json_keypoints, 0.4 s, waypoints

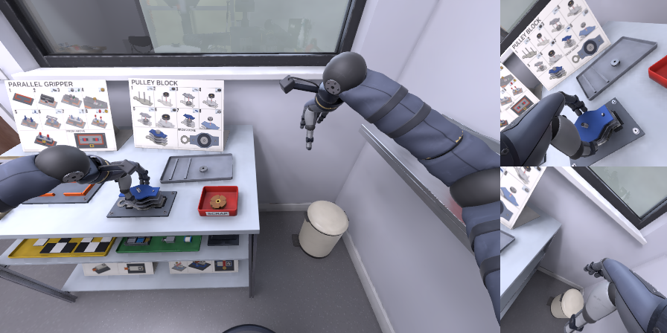R 619 -112 203, 0 0 -100, 100 0 0, 96, tips 15 -12 123, 21 106 124, 4 106 125, -13 107 122, -28 104 102. L 458 388 72, 0 0 -100, -99 -12 0, 57, tips 15 -9 125, 24 -81 125, 7 -81 125, -10 -42 56, -22 -41 51. Base. Camera 134 9 490, 74 8 -66, 11 -99 0
{"right": {"points": [619.2, -112.0, 322.8, 561.2, -112.0, 202.9, 677.2, -112.0, 202.8], "thumb": [15.0, -12.0, 123.1], "index": [21.1, 105.6, 124.2], "middle": [4.0, 106.3, 125.3], "ring": [-12.5, 106.7, 121.6], "little": [-28.1, 104.3, 102.2]}, "left": {"points": [458.1, 388.3, 191.9, 419.2, 383.8, 72.0, 496.0, 393.1, 71.7], "thumb": [15.3, -9.1, 124.5], "index": [23.7, -81.5, 125.2], "middle": [6.6, -81.4, 125.2], "ring": [-10.4, -41.9, 56.3], "little": [-21.8, -41.1, 51.3]}, "base": [0.0, 0.0, 0.000]}

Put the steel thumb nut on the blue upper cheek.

{"right": {"points": [619.2, -112.1, 323.0, 561.1, -112.1, 203.0, 677.1, -112.1, 202.9]}, "left": {"points": [481.9, 368.7, 241.9, 439.7, 359.7, 122.0, 523.6, 378.0, 121.9], "thumb": [15.2, -6.3, 124.5], "index": [23.6, -86.5, 125.2], "middle": [6.6, -86.4, 125.2], "ring": [-10.4, -40.6, 62.6], "little": [-21.8, -40.1, 55.3]}}
